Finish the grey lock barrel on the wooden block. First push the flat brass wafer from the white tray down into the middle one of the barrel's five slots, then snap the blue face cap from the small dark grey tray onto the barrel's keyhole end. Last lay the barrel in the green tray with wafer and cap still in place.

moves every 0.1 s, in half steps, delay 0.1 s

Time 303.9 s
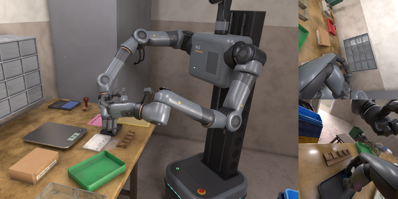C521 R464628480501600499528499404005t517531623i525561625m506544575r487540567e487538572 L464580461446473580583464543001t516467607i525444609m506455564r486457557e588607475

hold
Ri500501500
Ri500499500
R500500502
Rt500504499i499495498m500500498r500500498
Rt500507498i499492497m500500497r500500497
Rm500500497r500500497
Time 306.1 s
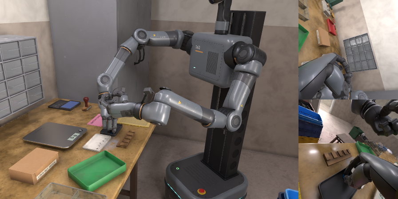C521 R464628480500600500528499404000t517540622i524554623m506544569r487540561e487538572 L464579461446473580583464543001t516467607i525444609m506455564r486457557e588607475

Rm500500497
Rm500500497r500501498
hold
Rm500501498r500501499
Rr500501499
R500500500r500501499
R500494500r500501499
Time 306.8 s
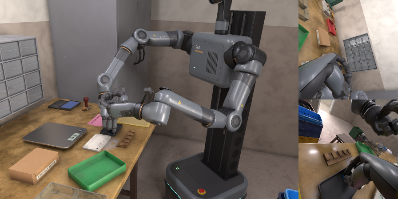C521 R464629480501600499528499404000t517540622i524554623m506545564r487542557e487538572 L464579461446473580583464543001t516467607i525444609m506455564r486457557e588607475

R500488500
R500482500
R500480502
R500484500
hold
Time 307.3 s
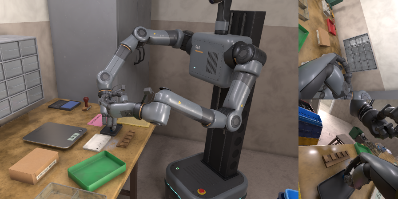C521 R463625480500600500528499404000t517540622i524554623m506545563r486542556e487536573 L464580461446473580583464543001t516467607i525444609m506455564r486457557e588607475

hold
R500478500 L500500500496500498500
R500452500 L502498500494500498500
R500422500 L504496498492500498500
R500404502 L502498498492498498500
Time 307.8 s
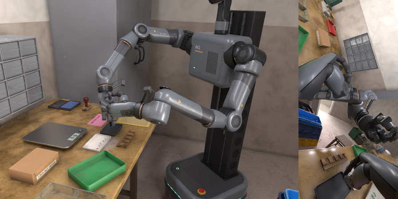C521 R464617480501600500528499404000t517540622i524554623m506545563r486542556e487531573 L464579461446476581582465544001t516467607i525444609m506455564r486457557e588607475

R502398502e506444518 L502498500494498498500t503495498r500501501
R500396500 L502498500494500498500
R500396500
R500396496e514456510 L500500500
R502398486e514468504
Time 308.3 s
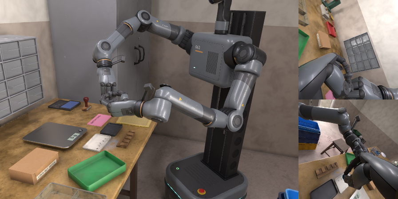C521 R463589480500600500528500404000t517540622i524554623m506545563r486542556e490515578 L464579461445481582582466547001t518467607i525444609m506455564r487458557e589606473

R504402472
R509416450
R511434432
R507464428
R501490434
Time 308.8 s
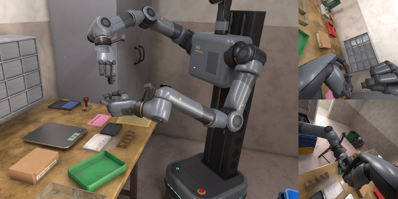C521 R465566468500600500529500404000t517540622i524554623m506545563r486542556e495510570 L464579461445481582582466547001t518467607i525444609m506455564r487458557e589607474

R498510454e511552450
R496516472
R496512488
hold
Lt501496498
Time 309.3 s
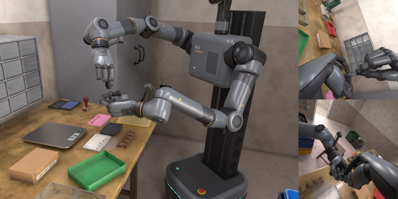C521 R465568459501600500529500404000t517540622i524554623m506545563r486542556e498521557 L464580461445481582582466547001t518467607i525444609m506455564r487458557e589607474

hold
hold
R504504500
R508508500
R506508500
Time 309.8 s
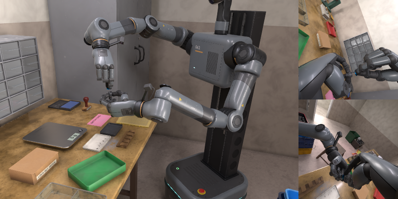C521 R465569459501600500529500404000t517540622i524554623m506545563r486542556e498521557 L464579461445481582582466547001t518467607i525444609m506455564r487458557e589607473

R502508500
R500506500
R500504500
hold
hold
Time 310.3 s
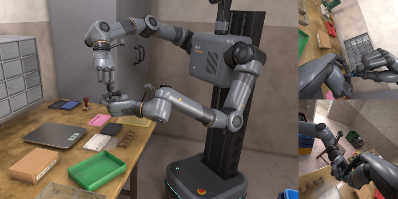C521 R466570459501600500529500404000t517540622i524554623m506545563r486542556e498521558 L464579461445481582582466547001t518467607i525444609m506455564r487458557e589607474

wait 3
R502502500
R504504500
R502506502
R500506502
R500506500
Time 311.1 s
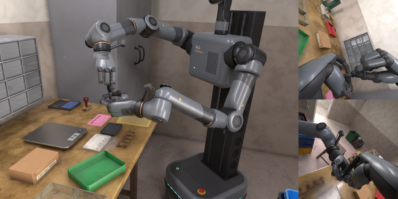C521 R466571459500600500529500404000t517540622i524554623m506545563r486542556e498521558 L464579461445481582582466547001t518467607i525444609m506455564r487458557e589607473

R500506500
hold
Lt501495499i500505498
Lt501494498i500506497r500499499
Lt501493498i499507496m500500499
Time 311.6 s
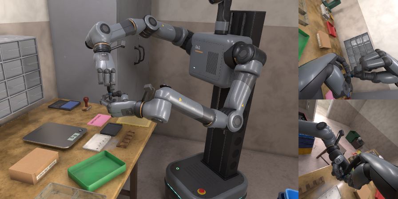C521 R466572459501600500529500404000t517540622i524554623m506545563r486542556e497521558 L464580461445481582582466547001t517467607i525444609m506455564r487458557e589607474

Lt502493497
Lt502492497i499509495
hold
R500500500
R500498500 Lt503492497
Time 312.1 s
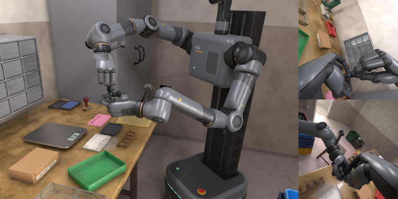C521 R466572459501600500529500404000t517540622i524554623m506545563r486542556e497521558 L464580461445481582582466547000t516466607i525444609m506455563r486457557e589607474

R500498500t500499500i500501500m500499502r500500502
Rt500494501i500504501m500500506r500498506 Lt503493498i500507496
Rt500491502i501507502m500498508r500499507 Lt502496499i499505498
Rt500491502i501507502m500499508 Lt502497499i500504498
Rt500493501m500500506r500499505
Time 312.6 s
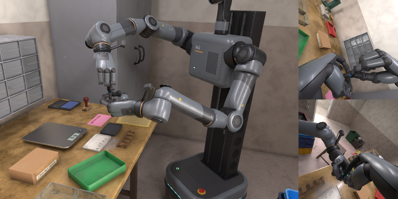C521 R466572459500600500529500404000t517536623i524558624m506544569r487541562e497521558 L464579461446481582582466547000t516466607i525444609m506455563r486457557e589607473

R500498500i500503500 Lm500500501
R500486500t500497500i500503500
R500476500
R502480502t500499500
hold
